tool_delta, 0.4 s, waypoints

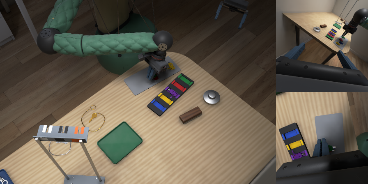R 9 1159 826, -27 94 -19, -62 -1 78, 3. L 392 1066 1073, -41 38 -83, -91 -15 38, 110. Camera 1963, -3 84 54, 100 4 0

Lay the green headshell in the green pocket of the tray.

R433426474504500490497 L500500500500500500500
